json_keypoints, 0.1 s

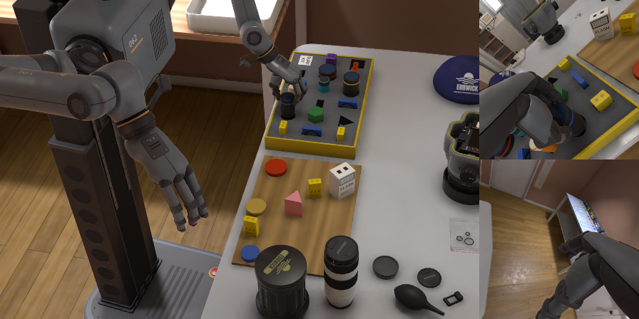R 420 -477 600, -1 0 -100, 87 -50 -1, 96, tips 17 -13 122, 29 106 123, 6 107 125, -18 107 121. L 325 398 116, -1 -1 -100, -100 0 1, 35, tips 16 -21 123, 26 -73 124, 6 -72 125, -13 -42 57. Base. Camera 895 -1243 1517, -30 66 -69, 93 35 -7
{"right": {"points": [421.2, -477.2, 720.0, 370.1, -448.3, 600.4, 470.7, -506.0, 599.6], "thumb": [16.9, -12.7, 121.9], "index": [29.1, 106.0, 123.5], "middle": [5.6, 107.0, 124.6], "ring": [-18.0, 106.8, 121.1]}, "left": {"points": [325.7, 398.7, 236.2, 297.6, 397.8, 116.4, 352.5, 397.7, 116.1], "thumb": [16.5, -20.9, 123.2], "index": [25.9, -72.6, 124.5], "middle": [5.6, -72.0, 124.7], "ring": [-13.5, -42.2, 57.1]}, "base": [0.0, 0.0, 0.000]}

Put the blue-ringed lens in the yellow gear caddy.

{"right": {"points": [421.2, -477.0, 720.1, 370.1, -448.1, 600.5, 470.7, -505.8, 599.7]}, "left": {"points": [326.5, 398.7, 225.6, 305.6, 397.7, 105.7, 346.1, 397.7, 105.5], "thumb": [18.7, -42.6, 117.5], "index": [24.9, -60.9, 122.1], "middle": [5.6, -60.9, 120.4], "ring": [-13.3, -41.8, 57.3]}}
